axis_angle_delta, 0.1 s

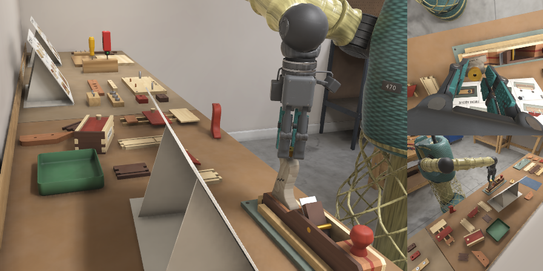R 708 123 1033, 0 0 -100, 63 78 0, 38. Base. Camera 1278 674 1324, -52 -79 -34, -84 54 3

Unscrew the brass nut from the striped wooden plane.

position: 0.0 0.0 0.0; rotation: 0.00 0.00 -1.00 25.8
base: 0.0 0.0 0.0
